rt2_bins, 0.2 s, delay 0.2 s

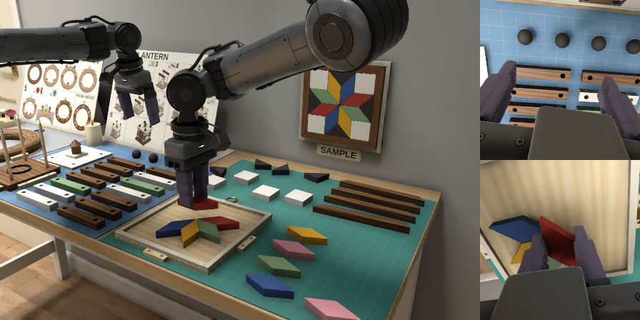R 128 -136 867, 0 0 -100, 100 -7 0, 32. L 326 186 940, 16 -1 -99, -11 -99 0, 94. Base. Camera -453 -603 1219, 80 49 -35, 52 -85 -1

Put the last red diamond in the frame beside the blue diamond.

0 124 133 127 129 128 129 195 128 128 128 128 128 128 0 128 128 128
